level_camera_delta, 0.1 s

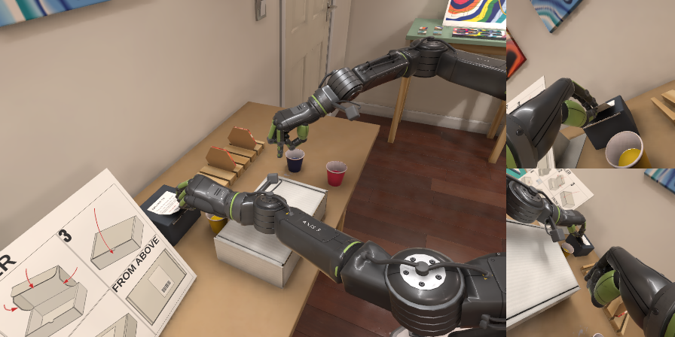R 45 461 683, -31 95 -6, -93 -32 -21, 0, tips 21 44 80, 17 47 124, 6 44 74, -10 40 67, -22 39 60. L -179 504 569, -67 66 36, 63 75 -21, 0, tips 15 -41 123, 24 -52 125, 6 -53 125, -10 -42 59, -22 -41 53. Base. Camera 614, -3 60 80, 100 5 0

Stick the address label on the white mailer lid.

R500500500t500501500i500501500m500500500r500500500l500500501 L495482502502500505500t501485494i498509496m500507496r500499499l500500500 B500500500
